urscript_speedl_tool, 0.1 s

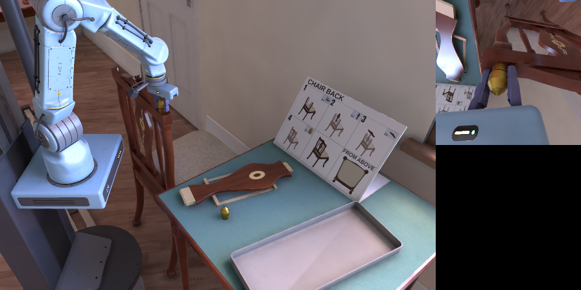R -207 665 1059, 0 100 -1, -83 0 55, 28. Base. Camera 1645, 0 62 78, 100 0 0

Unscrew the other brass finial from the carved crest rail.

speedl(in_tool([0.026, -0.006, 0.000, 0.01, 0.00, -2.13]), a=5)
rq_move(255)
set_base([0.000, 0.000, 0.00])
